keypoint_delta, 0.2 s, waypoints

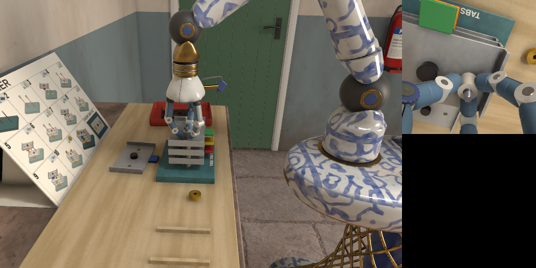R -31 353 714, 0 100 0, -28 0 -96, 14, tips 0 -17 146, 14 7 146, -11 6 146. Base. Camera 487, 1 45 89, 100 -2 0

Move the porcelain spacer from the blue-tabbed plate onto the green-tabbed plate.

R500503500496500486504500513t500509496i490495495m509492494 B500500500
